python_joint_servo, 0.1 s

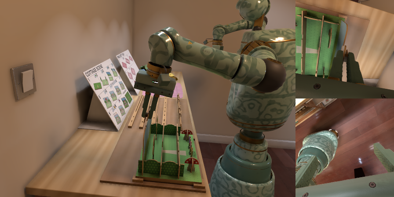R joints 30 121 -19 138 -91 88 -173, 283 -384 231, -1 0 -100, 0 -100 0, 110. L joints 131 98 -107 85 122 -115 -48, 366 657 210, 19 6 -98, 94 29 19, 9. Torso joints 318. Base. Camera 143 1210 461, 35 -88 -32, -92 -39 3
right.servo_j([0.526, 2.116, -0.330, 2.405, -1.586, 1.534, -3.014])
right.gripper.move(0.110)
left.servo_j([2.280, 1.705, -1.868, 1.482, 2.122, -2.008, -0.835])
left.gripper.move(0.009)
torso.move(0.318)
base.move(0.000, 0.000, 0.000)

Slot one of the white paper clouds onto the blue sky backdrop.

right.servo_j([0.526, 2.116, -0.329, 2.405, -1.586, 1.534, -3.014])
left.servo_j([2.269, 1.709, -1.881, 1.485, 2.106, -1.974, -0.851])
left.gripper.move(0.000)
